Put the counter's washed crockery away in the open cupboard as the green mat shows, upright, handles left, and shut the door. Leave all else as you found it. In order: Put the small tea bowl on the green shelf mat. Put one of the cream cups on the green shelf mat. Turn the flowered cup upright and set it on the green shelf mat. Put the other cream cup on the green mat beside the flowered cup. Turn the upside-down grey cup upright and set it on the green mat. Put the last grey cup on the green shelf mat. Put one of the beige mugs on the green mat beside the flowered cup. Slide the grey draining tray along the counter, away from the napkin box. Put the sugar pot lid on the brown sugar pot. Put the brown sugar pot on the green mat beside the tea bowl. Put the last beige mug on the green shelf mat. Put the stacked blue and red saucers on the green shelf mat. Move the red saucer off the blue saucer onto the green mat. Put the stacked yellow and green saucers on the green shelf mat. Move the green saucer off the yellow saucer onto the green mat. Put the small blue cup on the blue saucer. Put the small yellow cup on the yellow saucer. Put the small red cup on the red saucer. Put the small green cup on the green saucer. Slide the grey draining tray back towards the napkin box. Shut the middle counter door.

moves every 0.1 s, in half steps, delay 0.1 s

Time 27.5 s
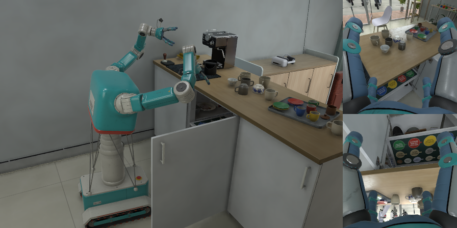C526 R544659680530595511541477588126t500427623i572500623m500572623r428500623e521648615 L507605768598514485501424435126t500573623i573500623m500427623r427500623e437649824

R499530499e507534498 L497532500e506534503
R497530497e506532497 L496530499e509534503
R496524499e504530499 L494526497501500499500e510532501
R496516499e504526501 L494516497e511526497
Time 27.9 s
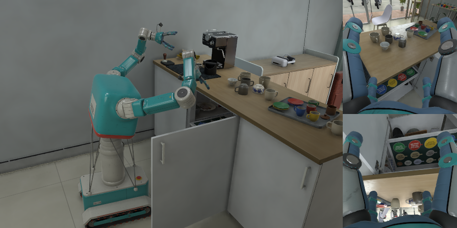C526 R544666680530595511541477588126t500427623i572500623m500572623r428500623e522655614 L507613768598514485501424435126t500573623i573500623m500427623r427500623e439657825

L494504497
R496496499501500499500
hold
hold
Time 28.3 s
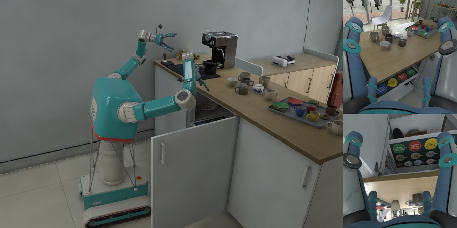C526 R544668680531595511541476588126t500427623i572500623m500572623r428500623e522658615 L506614767598514485501424435126t500573623i573500623m500427623r427500623e440659824

hold
hold
R500498500499498501500
R507498504496492501500
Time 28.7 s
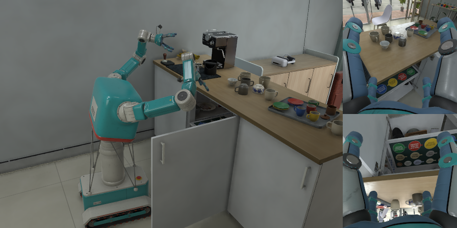C526 R544668680531595511541476588126t500427623i572500623m500572623r428500623e522658614 L506615767598514485501424435126t500573623i573500623m500427623r427500623e440659824

R519500510494482503500e500492511
R527500515493474504500e499490513
R537498516490466504500e497486517
R544498518490462504500e496482521
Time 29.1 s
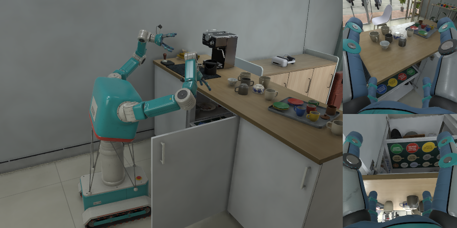C526 R547668682527596511531481593126t500427623i572500623m500572623r428500623e522657617 L506615767598514485501424435126t500573623i573500623m500427623r427500623e440659824

R547498512492464503500e496482521
R545496508492466500500e496484521
R540496505493470499500e496486518
R528494505496476499500e496488513 L496498501
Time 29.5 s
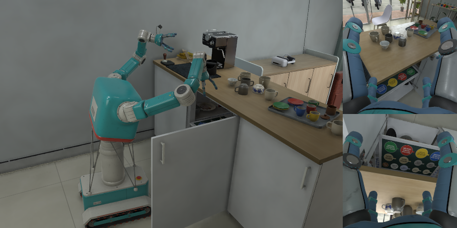C526 R557668685522597510505488599126t500427623i572500623m500572623r428500623e522653622 L506615767598514485501424435126t500573623i573500623m500427623r427500623e440659824

R517496503499486499500e497494506
R507496501500494497500
R501498499
hold
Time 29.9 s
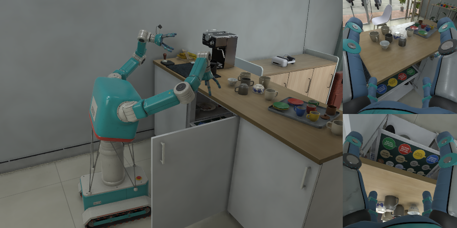C526 R562668685521597511493490599126t500427623i572500623m500572623r428500623e521652624 L506615768598514485501424435126t500573623i573500623m500427623r427500623e440660824

hold
hold
B505500503
B514500509
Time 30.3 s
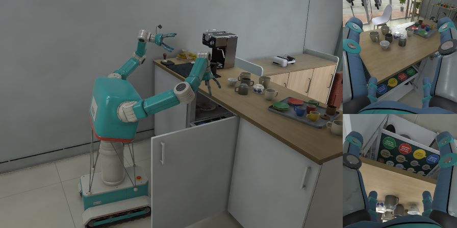C526 R562668685522597511493490599126t500427623i572500623m500572623r428500623e522652624 L506615768598514485501424435126t500573623i573500623m500427623r427500623e441660825

B526500519
R501500501 B537501532
L500498503 B546503545
R499498504 B554505547
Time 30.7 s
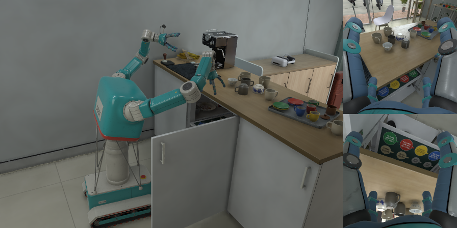C526 R572668693521597512491490599126t500427623i572500623m500572623r428500623e533652630 L514615773598514488503424435126t500573623i573500623m500427623r427500623e446660829

B561506544
B566508541
B567509538
B565510529
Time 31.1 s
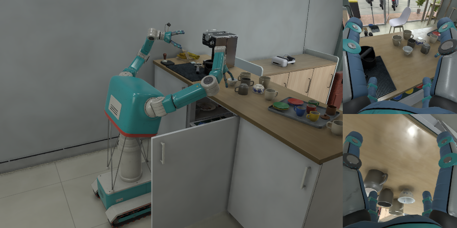C526 R596668734519597515472490596126t500427623i572500623m500572623r428500623e573652669 L523615802599514506515424437126t500573623i573500623m500427623r427500623e447660845

B561511518
R499496496500500500500 B555511513
L497496497 B547512507
B537513500
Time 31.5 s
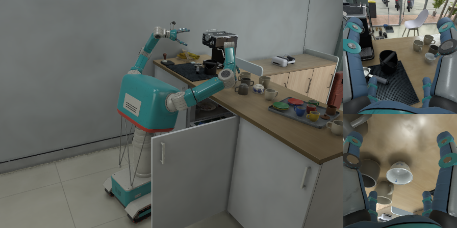C526 R611668763517597517462491592126t500427623i572500623m500572623r428500623e592652691 L531615823598514517522424439126t500573623i573500623m500427623r427500623e451660855

R497494494 B526513494
B514514486
hold
hold
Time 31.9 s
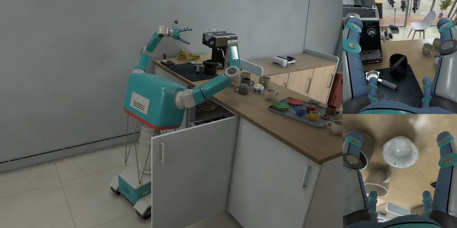C526 R618668775516597517459491591126t500427623i572500623m500572623r428500623e602651702 L536615832597514520524424440126t500573623i573500623m500427623r427500623e455659862

hold
R497498503
hold
hold
